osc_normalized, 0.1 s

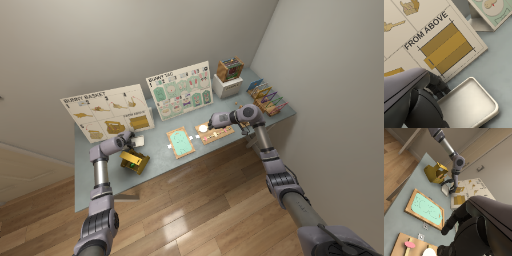R 534 -231 152, 28 12 -95, 17 97 17, 8, tips 15 30 124, 22 62 126, 5 44 74, -11 40 66, -27 38 60. L 644 266 15, -1 0 -100, -100 5 1, 71, tips 16 -3 124, 24 -88 125, 5 -89 125, -15 -89 121, -36 -84 109. Base. Camera 223 -18 785, 47 -13 -87, -27 -96 0

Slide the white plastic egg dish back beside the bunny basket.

[0.000, 0.000, 0.000, 0.000, 0.000, 0.000, 0.83, 0.000, 0.000, 0.000, 0.000, 0.000, 0.000, 0.000, 0.000, 0.000, 0.000, 0.000, 0.000, 0.000, 0.000, 0.000, 0.000, 0.000, 0.000, 0.000, 0.000, 0.000, -0.17, 0.000, 0.000, 0.000, 0.000, 0.000, 0.000, 0.000, 0.000, 0.000, 0.000, 0.000, 0.000, 0.000, 0.000, 0.000, 0.000, 0.000, 0.000]
